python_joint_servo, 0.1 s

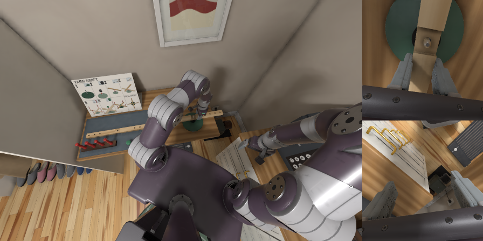R joints 10 4 27 130 3 19 -13, 325 -230 244, -1 1 -100, 0 100 1, 94. L joints -13 49 31 71 -7 31 -36, 507 107 86, -4 7 -100, 81 58 0, 36. Torso joints 815. Base. Camera 35 26 876, 43 21 -88, 42 -91 -1
right.servo_j([0.177, 0.065, 0.472, 2.266, 0.046, 0.329, -0.222])
right.gripper.move(0.094)
left.servo_j([-0.218, 0.858, 0.533, 1.245, -0.118, 0.545, -0.627])
left.gripper.move(0.036)
torso.move(0.815)
base.move(0.000, 0.000, 0.000)

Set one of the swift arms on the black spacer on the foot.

right.servo_j([0.175, 0.065, 0.471, 2.266, 0.044, 0.329, -0.219])
left.servo_j([-0.218, 0.871, 0.534, 1.237, -0.127, 0.541, -0.623])
left.gripper.move(0.000)
